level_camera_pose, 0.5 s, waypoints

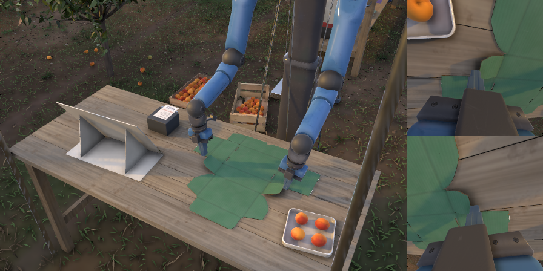R -33 1066 1259, 12 99 -8, -83 14 54, 0. L 292 1067 1047, -12 99 8, -83 -15 54, 0. Base. Camera 1120, -2 61 79, 100 3 0
R492767565512599492417514554000 L573767512488599508417485554000 B500500500

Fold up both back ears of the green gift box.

R491774565541587474427549548000 L574774511459587527427451548000
